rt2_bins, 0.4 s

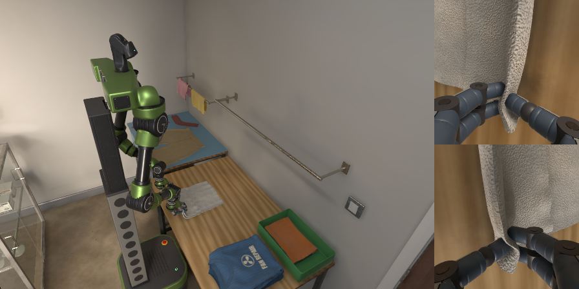R 239 -116 49, 53 9 -84, 84 0 54, 0, tips 0 -5 140, 12 9 144, -12 9 144. L 239 96 49, 53 -10 -84, -84 1 -54, 0, tips 0 7 140, 12 -9 144, -12 -10 145. Base. Camera -169 -1261 1349, 42 73 -54, 87 -48 3

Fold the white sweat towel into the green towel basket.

0 146 128 162 129 112 128 254 128 128 128 128 128 128 128 128 128 146 127 162 128 111 127 255 128 128 128 128 128 128 128 128 128 128 128 128
